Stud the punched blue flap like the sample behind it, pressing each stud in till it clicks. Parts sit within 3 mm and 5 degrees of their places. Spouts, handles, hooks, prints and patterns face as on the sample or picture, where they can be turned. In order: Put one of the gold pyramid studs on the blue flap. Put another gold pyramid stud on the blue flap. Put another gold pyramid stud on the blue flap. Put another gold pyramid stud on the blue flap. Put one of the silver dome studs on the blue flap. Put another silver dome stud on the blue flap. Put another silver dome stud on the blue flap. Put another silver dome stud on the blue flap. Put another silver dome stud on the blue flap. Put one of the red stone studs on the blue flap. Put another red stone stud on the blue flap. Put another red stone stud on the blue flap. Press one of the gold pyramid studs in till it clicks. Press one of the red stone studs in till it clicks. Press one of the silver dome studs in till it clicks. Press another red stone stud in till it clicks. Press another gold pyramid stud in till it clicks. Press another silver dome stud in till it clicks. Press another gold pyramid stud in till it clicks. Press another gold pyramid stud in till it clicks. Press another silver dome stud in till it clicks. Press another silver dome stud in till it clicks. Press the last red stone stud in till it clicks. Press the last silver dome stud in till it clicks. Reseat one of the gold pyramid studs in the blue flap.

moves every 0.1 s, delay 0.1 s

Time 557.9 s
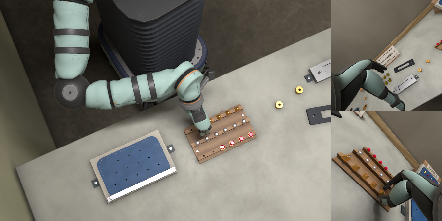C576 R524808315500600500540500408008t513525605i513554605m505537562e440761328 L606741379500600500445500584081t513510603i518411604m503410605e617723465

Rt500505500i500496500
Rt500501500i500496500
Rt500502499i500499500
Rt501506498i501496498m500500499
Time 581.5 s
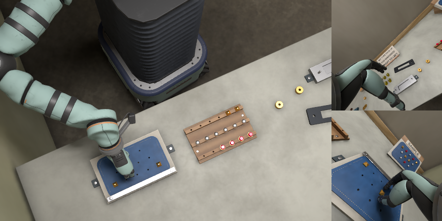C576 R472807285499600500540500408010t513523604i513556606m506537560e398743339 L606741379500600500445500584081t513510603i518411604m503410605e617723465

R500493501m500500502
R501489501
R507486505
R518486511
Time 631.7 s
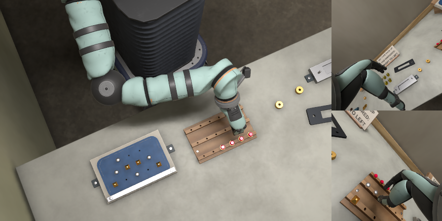C576 R548802315499600500540501408010t513523604i513556606m506536563e463760330 L606742379500600500445500584081t513510603i518411604m503410605e617723465

R502502501
hold
hold
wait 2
R498499501
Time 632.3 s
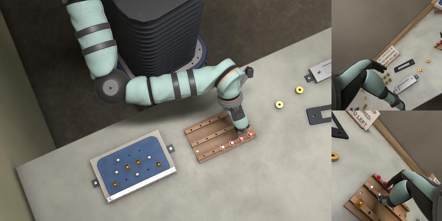C576 R550804315500600500540500408010t513523604i513556606m506536563e465761331 L606741379500600500445500584081t513510603i518411604m503410605e617723465

R497499500e499497498
hold
hold
hold
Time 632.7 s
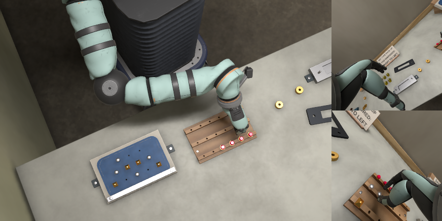C576 R549804315500600500540500408010t513523604i513556606m506536563e464760331 L606742379500600500445500584081t513510603i518411604m503410605e617723465

R498502501
R498506501
R499508500
R499507500t500503500i500496499
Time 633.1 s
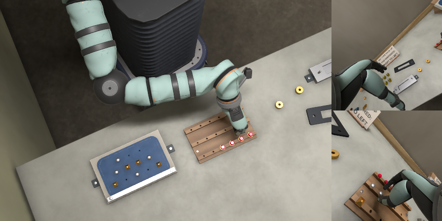C576 R549806315500600500540500408010t513523604i513556606m506536563e464761331 L606741379500600500445500584081t513510603i518411604m503410605e617723465

R499504501t500505500i500493499
R498501501i500494500
Rt500504500i500496500
Rt500501500i500499500
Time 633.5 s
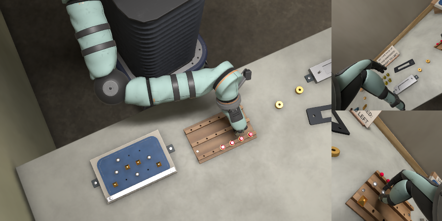C576 R549808315500600500540500408004t513527605i513551606m506536563e464762331 L606741379500600500445500584081t513510603i518411604m503410605e617723465

R499499500t501505498i501495498m500500499
R499498500t501509497i501492497m500500497
R499493500t501511496i502490496
R497487500t501510497m500500497
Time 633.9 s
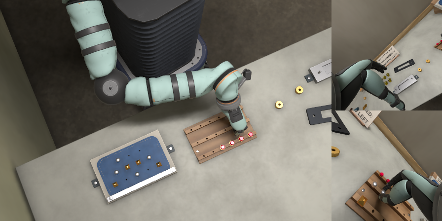C576 R549808315500600500540500408002t513528604i513549605m506537561e464762331 L606742379500600500445500584081t513510603i518411604m503410605e617723465

R488483498m500500497
R476481495
R463485492m500500497
R453491489
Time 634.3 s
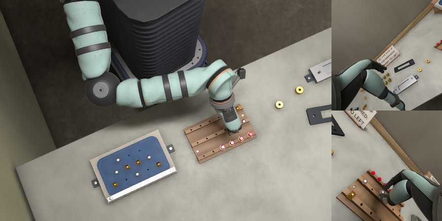C576 R542801313500600500540500408002t513528604i514549605m506537558e459760329 L606742379500600500445500584081t513510603i518411604m503410605e617723465

R448495487
R447497487t501510497i501491497m500500498
R447498488
R448498488e450486505
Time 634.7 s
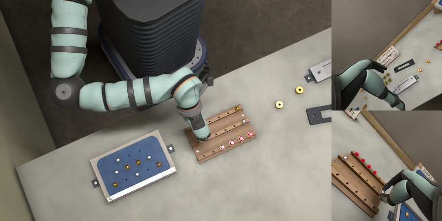C576 R520799307500600500540500408002t513528604i514549605m506537555e438757327 L606741379500600500445500584081t513510603i518411604m503410605e617723465

R448499488m500501498
R448500488
R449500488
R450502488
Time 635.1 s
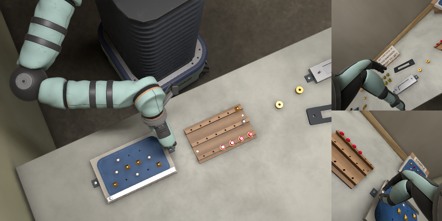C576 R497800302500600500540500408002t513529604i514549605m506538553e415751330 L606741379500600500445500584081t513510603i518411604m503410605e617723465

R458504490
R468506493
R481507496
R491507498
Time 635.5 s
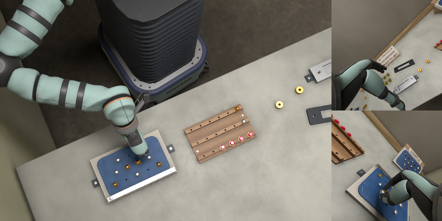C576 R481802297500600500540500408003t513529604i514549605m506538553e401744337 L605741379500600500445500584081t513510603i518411604m503410605e617723465

R497505500
hold
hold
hold
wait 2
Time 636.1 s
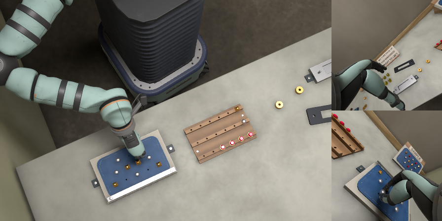C576 R479804297500600500540500408003t513529604i514549605m506538553e399744338 L606741379500600500445500584081t513510603i518411604m503410605e617723465

R501499501
hold
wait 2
R499500501
R499501500
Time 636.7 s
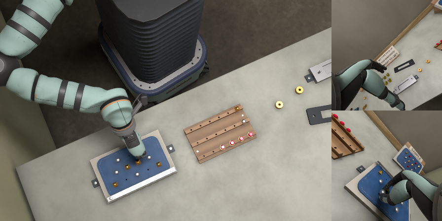C576 R480804297500600500540500408003t513529604i514549605m506538553e400744338 L606741379500600500445500584081t513510603i518411604m503410605e617723465

R500502500
R500503501
R500503502
hold
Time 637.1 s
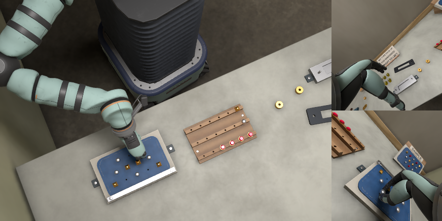C576 R480806297500600500540500408003t513529604i514549605m506538553e400745338 L606741379500600500445500584081t513510603i518411604m503410605e617723465

R499499501
hold
hold
hold
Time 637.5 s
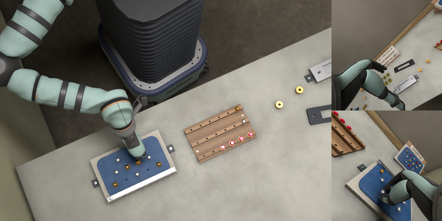C576 R480807297500600500540500408002t513529604i514549605m506538553e400746338 L606741379500600500445500584081t513510603i518411604m503410605e617723465

Rt501505499i501495499
Rt501500500i500499500
Rt500499500i500501500
Rt500498500i500501500
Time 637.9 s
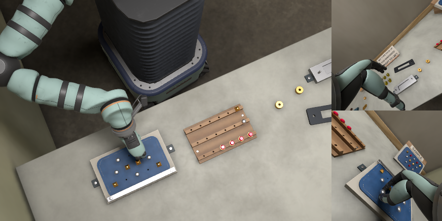C576 R480807297500600500540500408003t513528604i514550605m506538553e400746338 L606741379500600500445500584081t513510603i518411604m503410605e617723465

Rt500498500i500502500
Rt500498500i500502500
hold
Rt500498500i500502500m500499504
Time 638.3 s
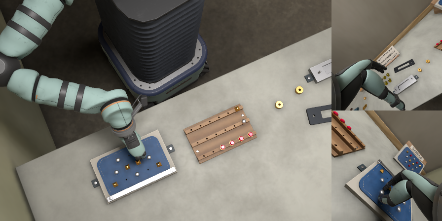C576 R480807297500600500540500408007t513526604i514552605m506538553e400746338 L606741379500600500445500584081t513510603i518411604m503410605e617723465

Ri499502500m500498506
Ri499502500m500499507
hold
Rm499501503
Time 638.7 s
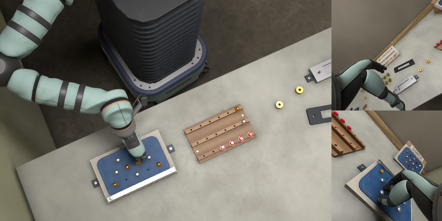C576 R480807297500600500540500408009t513524604i513555605m506536558e400746338 L606741379500600500445500584081t513510603i518411604m503410605e617723465

R500498501m499500502
R500497501m500500502
R500493501
R501488501
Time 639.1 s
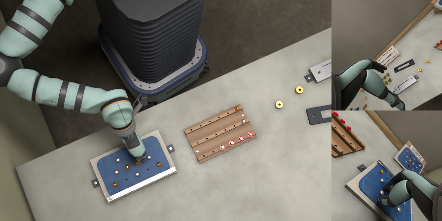C576 R480806297500600500540500408010t513524604i513555605m505536562e400745338 L606741379500600500445500584081t513510603i518411604m503410605e617723465

R508486501
R520486501
R532489501
R542492502
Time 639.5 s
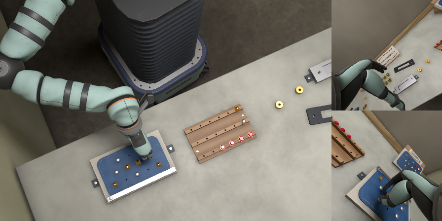C576 R486801297500600500540500408010t513524604i513555605m506536562e403745336 L605741379500600500445500584081t513510603i518411604m503410605e617723465

R548494503
R550496503
R550498503
R549498503e549509490
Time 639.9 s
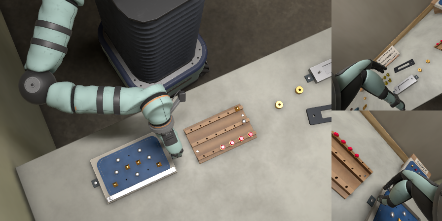C576 R507799298499600500540501408010t513524604i513555605m506536562e420753329 L606741379500600500445500584081t513510603i518411604m503410605e617723465

R548499503
R548500502
R545502502
R537504502
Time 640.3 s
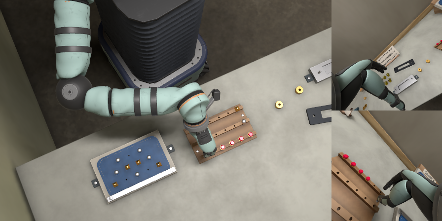C576 R529800299499600500540501408010t513524604i513555605m506536562e442756326 L606741379500600500445500584081t513510603i518411604m503410605e617723465

R526505501
R515506501
R507504501
R502502501
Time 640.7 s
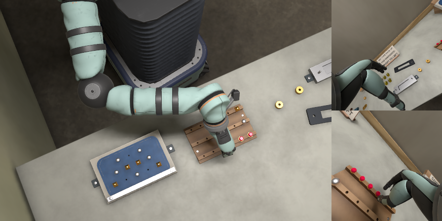C576 R540803300499600500540501408010t513524604i513555605m506536562e455759328 L606742379500600500445500584081t513510603i518411604m503410605e617723465

hold
hold
R499499500
hold
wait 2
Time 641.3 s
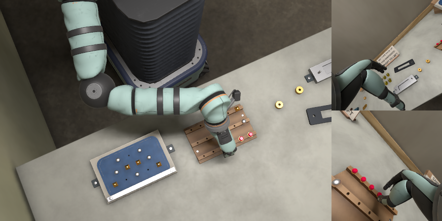C576 R540804300500600500540500408010t513524604i513555605m506536562e456759328 L606741379500600500445500584081t513510603i518411604m503410605e617723465

hold
R497498500
hold
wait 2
R499503501
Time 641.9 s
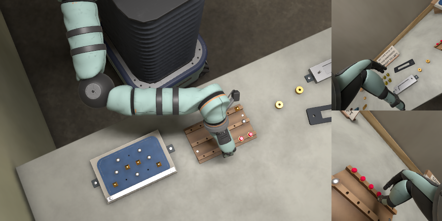C576 R540804299500600500540500408010t513524604i513555605m506536562e455759328 L606741379500600500445500584081t513510603i518411604m503410605e617723465

R499507501
R499507501
R499506501t500502500i500497500
R499504501t500504500i500495500
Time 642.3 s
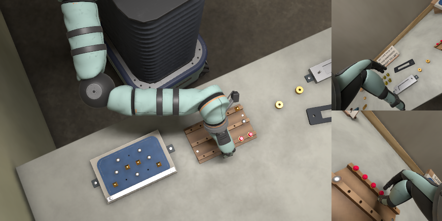C576 R540807299500600500540500408010t513524604i513555605m506536562e455761329 L606741379500600500445500584081t513510603i518411604m503410605e617723465

R499501500t500504500i501495500
Rt500504500i501494500
Rt499500500i501494500
Rt500503499i500496499
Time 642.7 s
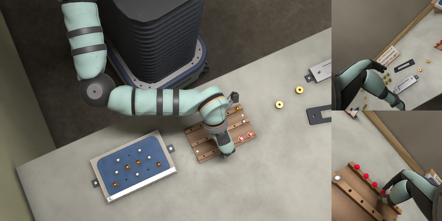C576 R540808299500600500540500408004t513527605i513551606m506536562e456761329 L606741379500600500445500584081t513510603i518411604m503410605e617723465

R499498501t501508498i501493497m500500498
R499493501t501512496i501491496m500500497
R497487501
R488483500t501512496i501489496m500500497
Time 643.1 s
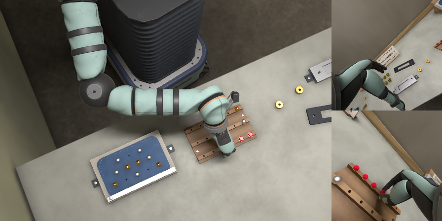C576 R540806299500600500540500408003t513528604i513549605m506536560e456761329 L606742379500600500445500584081t513510603i518411604m503410605e617723465

R478482499t501511497i502489496
R464486498m500500497
R454491497
R449494497e453490500
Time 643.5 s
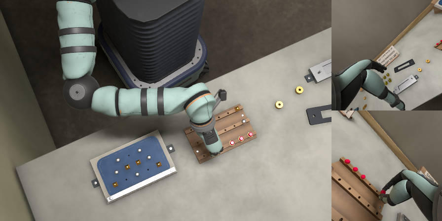C576 R528800298500600500540500408002t513528604i513549605m506537557e446758327 L606742379500600500445500584081t513510603i518411604m503410605e617723465

R448496497m500500497e452488503
R448498496e453488507
R449499496
R449499497
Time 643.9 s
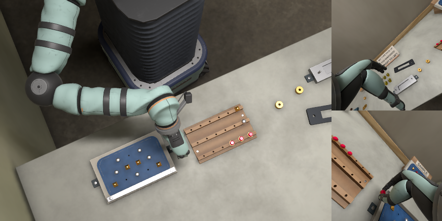C576 R506799296500600499540499408002t513528604i513549605m506537554e424753328 L606741379500600500445500584081t513510603i518411604m503410605e617723465

R449500498t502511497m500501499
R450501497
R452502497
R459504497
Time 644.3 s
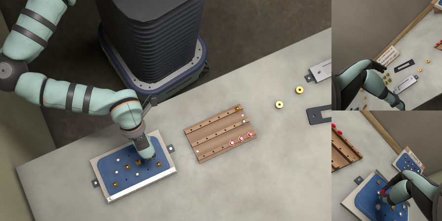C576 R484800294500600500540500408003t513528604i513549605m506538553e405745335 L606741379500600500445500584081t513510603i518411604m503410605e617723465

R468506498
R481507499
R492507500
R498505501
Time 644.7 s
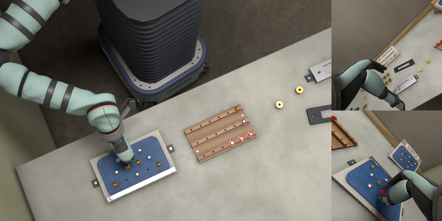C576 R472803293500600500540500408003t513528604i513549605m506538553e395739341 L606741379500600500445500584081t513510603i518411604m503410605e617723465

hold
hold
R500499501
hold
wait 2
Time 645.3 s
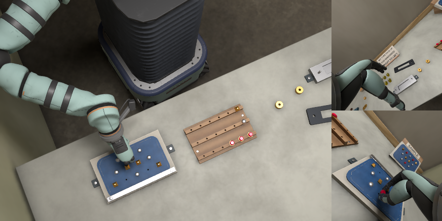C576 R472804293500600500540500408003t513528604i513549605m506538553e395740341 L606741379500600500445500584081t513510603i518411604m503410605e617723465

hold
hold
R500498501
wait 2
R500500501
R501501501
R500502501
R499503501
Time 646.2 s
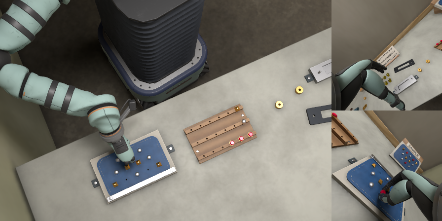C576 R472805293500600500540500408003t513528604i513549605m506538553e395741341 L606741379500600500445500584081t513510603i518411604m503410605e617723465

R499503501
R500501501
hold
hold
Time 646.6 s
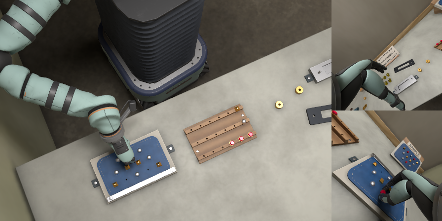C576 R472807293500600500540500408003t513528604i513549605m506538553e396742340 L606741379500600500445500584081t513510603i518411604m503410605e617723465

Rt501508497i501492497
Rt500503499i500497499
Rt500499500i500501500
Rt500499500i500501500
